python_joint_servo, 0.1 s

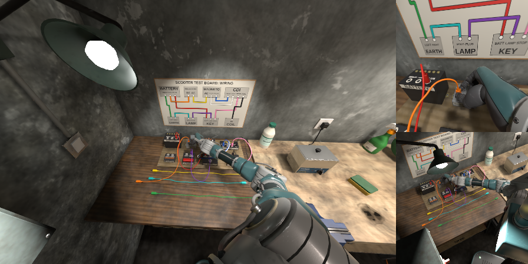R joints 15 46 -22 74 9 -22 95, 644 -415 69, 61 32 -72, 62 -76 18, 0, tips 18 37 124, 16 57 126, 7 45 63, -10 43 56, -22 42 51. Torso joints 838. Base. Camera 117 -58 718, 58 -47 -66, -63 -77 0
arm.servo_j([0.267, 0.803, -0.384, 1.291, 0.157, -0.392, 1.653])
arm.gripper.move(0.000)
arm.move_thumb(0.018, 0.037, 0.124)
arm.move_index(0.016, 0.057, 0.126)
arm.move_middle(0.007, 0.045, 0.063)
arm.move_ring(-0.010, 0.043, 0.056)
arm.move_little(-0.022, 0.042, 0.051)
torso.move(0.838)
base.move(0.000, 0.000, 0.000)

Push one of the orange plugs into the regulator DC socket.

arm.servo_j([0.270, 0.795, -0.388, 1.275, 0.154, -0.385, 1.650])
arm.move_thumb(0.018, 0.068, 0.108)
arm.move_index(0.023, 0.025, 0.108)
